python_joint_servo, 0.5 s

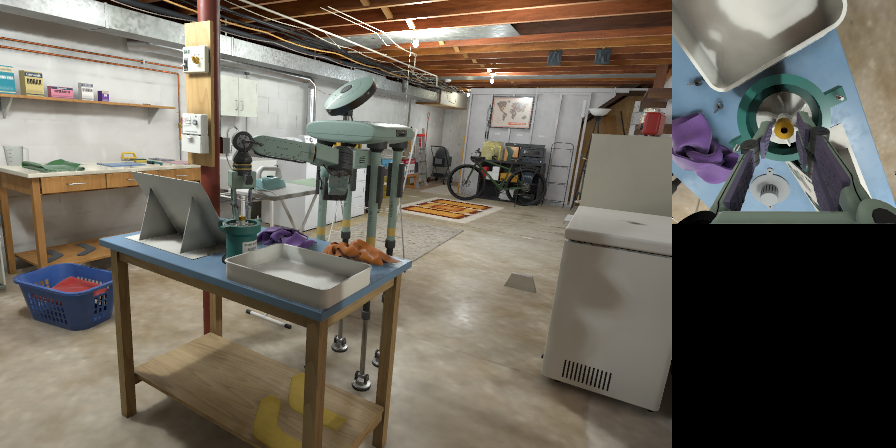R joints -41 114 87 79 67 97 -101, 789 -21 168, 0 0 -100, 87 -50 0, 31. Torso joints 587. Base. Camera 1850 999 478, -83 -50 -22, -53 85 5
arm.servo_j([-0.708, 1.987, 1.510, 1.383, 1.171, 1.698, -1.765])
arm.gripper.move(0.031)
torso.move(0.587)
base.move(0.000, 0.000, 0.000)

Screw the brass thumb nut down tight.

arm.servo_j([-0.707, 2.002, 1.532, 1.382, 1.155, 1.683, -2.432])
arm.gripper.move(0.000)
